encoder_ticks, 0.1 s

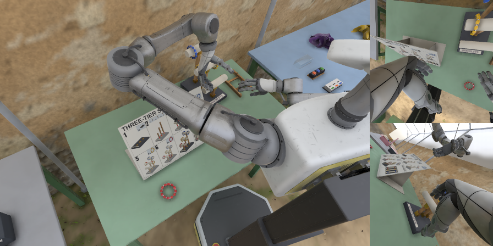R joints 26 57 -65 114 15 6 14, 534 -91 140, 44 53 -73, 9 78 62, 91, tips 10 -2 133, 24 105 136, 6 105 135, -11 105 132. L joints 82 65 -73 106 -65 90 -51, 462 129 367, -40 -66 -63, -5 -67 74, 92, tips 10 3 134, 25 -105 136, 6 -105 135, -11 -105 132. Torso joints 836. Base. Camera -146 483 1038, 53 -18 -83, -27 -96 4
2341,2700,1311,3343,2221,2121,2210,91,10,-2,133,24,105,136,6,105,135,-11,105,132,2982,2786,1216,3254,1310,3076,1472,92,10,3,134,25,-105,136,6,-105,135,-11,-105,132,836,0,0,2048

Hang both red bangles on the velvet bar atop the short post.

2313,2729,1294,3387,2156,2081,2160,91,10,-2,133,24,105,136,6,105,135,-11,105,132,2986,2764,1185,3307,1320,3128,1534,92,9,3,134,25,-105,135,6,-105,135,-11,-105,132,836,0,0,2048
